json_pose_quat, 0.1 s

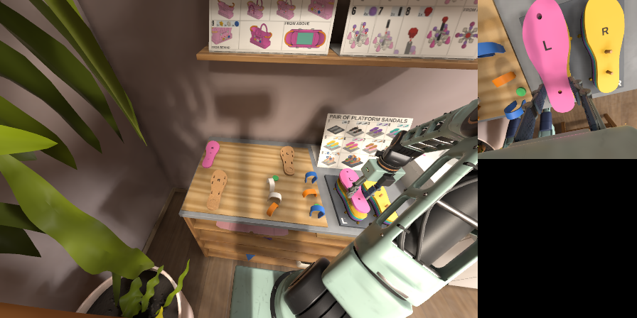R 433 -319 115, 0 1 -100, 0 -100 -1, 55. Base. Camera 0 144 715, 69 8 -72, 12 -99 0
{"arm": {"position": [0.433, -0.319, 0.115], "rotation": [0.006, -1.000, -0.001, 0.001], "gripper": 0.055}, "base": [0.000, 0.000, 0.000]}

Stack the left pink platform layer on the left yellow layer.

{"arm": {"position": [0.434, -0.331, 0.112], "rotation": [0.002, -1.000, -0.001, -0.002], "gripper": 0.046}}
